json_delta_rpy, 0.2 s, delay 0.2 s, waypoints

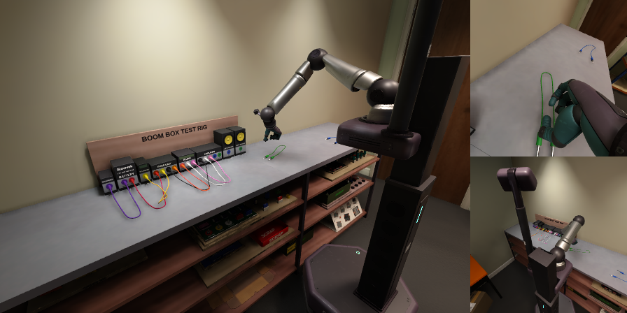R 593 96 99, 34 2 -94, 8 -100 0, 10, tips 18 29 107, 17 65 108, 6 43 74, -10 40 66, -22 40 59. Base. Camera -300 990 515, 75 -54 -38, -59 -81 -3

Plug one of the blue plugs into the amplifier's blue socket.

{"arm": {"position": {"x": -17.0, "y": -68.7, "z": 4.3}, "rotation": {"roll": 0.0, "pitch": 0.1, "yaw": 11.0}, "thumb": {"thumb_x": 0.0, "thumb_y": -0.2, "thumb_z": -0.3}, "index": {"index_x": -0.4, "index_y": 0.6, "index_z": 0.0}, "middle": {"middle_x": -0.8, "middle_y": 0.1, "middle_z": 0.0}, "ring": {"ring_x": 0.0, "ring_y": 0.0, "ring_z": 0.1}, "little": {"little_x": 0.2, "little_y": 0.0, "little_z": 0.0}}}
